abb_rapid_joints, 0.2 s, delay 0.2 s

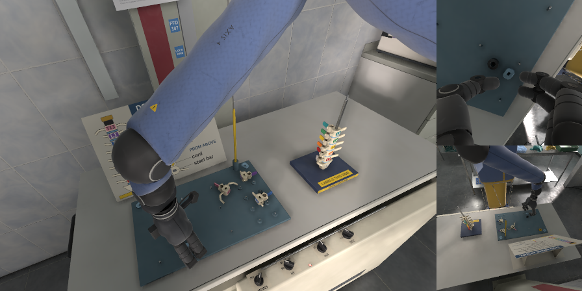R joints 112 -4 -116 111 -57 12 5, 555 204 38, 0 0 -100, -95 -30 0, 34, tips 0 -29 158, 15 27 160, -15 28 160. Torso joints 654. Base. Camera 264 183 616, 69 -27 -67, -44 -89 -9
MoveAbsJ [112.5,-4.1,-116.2,110.6,-57.0,11.7,5.5], vmax, fine, tool0;
g_MoveTo 34.1;
Set_thumb [0.0,-29.1,158.4];
Set_index [15.2,27.4,159.8];
Set_middle [-15.2,27.7,159.9];
Set_torso [654.0];
Set_base [0.0,0.0,0.0];

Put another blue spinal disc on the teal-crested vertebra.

MoveAbsJ [111.0,-4.8,-117.8,110.0,-55.9,10.1,4.7], vmax, fine, tool0;
Set_thumb [0.0,-29.0,158.4];
Set_index [15.2,27.8,159.7];
Set_middle [-15.2,27.5,159.9];
